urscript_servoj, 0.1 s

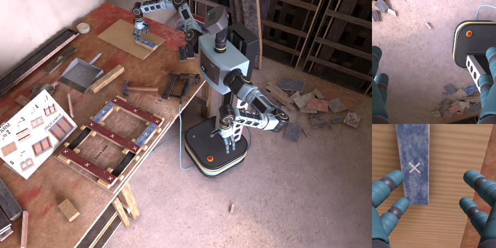R joints 45 115 -68 78 112 -75 -63, 238 -694 922, 0 1 -100, 89 45 0, 65, tips 19 -41 131, 19 41 131, -19 40 131, -19 -40 131. L joints -59 79 86 123 101 -116 115, 310 420 1043, 0 0 -100, 0 -100 0, 112, tips 19 66 131, 19 -66 131, -19 -66 131, -19 66 131. Torso joints 653. Base. Camera 907 1073 2382, -30 -51 -81, -86 52 -1
servoj([0.7811, 2.0008, -1.1835, 1.3544, 1.9579, -1.3071, -1.1028]) # right
rq_move(107) # right
set_thumb([0.019, -0.041, 0.131]) # right
set_index([0.019, 0.041, 0.131]) # right
set_middle([-0.019, 0.040, 0.131]) # right
set_ring([-0.019, -0.040, 0.131]) # right
servoj([-1.0309, 1.3809, 1.5087, 2.1462, 1.7552, -2.0182, 2.0012]) # left
rq_move(0) # left
set_thumb([0.019, 0.066, 0.131]) # left
set_index([0.019, -0.066, 0.131]) # left
set_middle([-0.019, -0.066, 0.131]) # left
set_ring([-0.019, 0.066, 0.131]) # left
set_torso([0.653])
set_base([0.000, 0.000, 0.0000])

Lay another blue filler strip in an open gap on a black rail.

servoj([0.7797, 2.0015, -1.1805, 1.3583, 1.9551, -1.3079, -1.0984]) # right
rq_move(106) # right
set_middle([-0.019, 0.041, 0.131]) # right
servoj([-1.0316, 1.3798, 1.5077, 2.1436, 1.7535, -2.0162, 1.9975]) # left
set_base([-0.001, -0.008, -0.0300])
